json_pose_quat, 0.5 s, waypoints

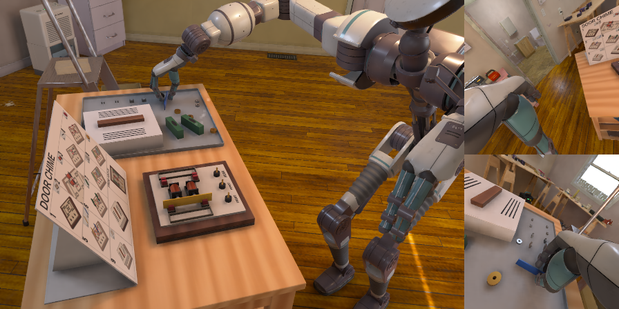R 482 -756 34, 2 -1 -100, 79 -61 2, 12, tips 21 41 153, 34 74 154, 9 74 154. L 617 291 294, 0 0 -100, -100 -9 0, 119, tips 22 14 152, 30 -130 154, 6 -130 154. Base. Camera 1180 470 732, -54 -62 -57, -78 63 5
{"right": {"position": [0.482, -0.756, 0.034], "rotation": [0.007, 0.898, 0.439, 0.005], "gripper": 0.012, "thumb": [0.021, 0.041, 0.153], "index": [0.034, 0.074, 0.154], "middle": [0.009, 0.074, 0.154]}, "left": {"position": [0.617, 0.291, 0.294], "rotation": [0.000, -0.738, 0.675, -0.002], "gripper": 0.119, "thumb": [0.022, 0.014, 0.152], "index": [0.030, -0.130, 0.154], "middle": [0.006, -0.130, 0.154]}, "base": [0.000, 0.000, 0.000]}

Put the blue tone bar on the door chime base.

{"right": {"position": [0.487, -0.749, 0.036], "rotation": [-0.001, 0.896, 0.443, 0.001], "index": [0.034, 0.075, 0.154]}}
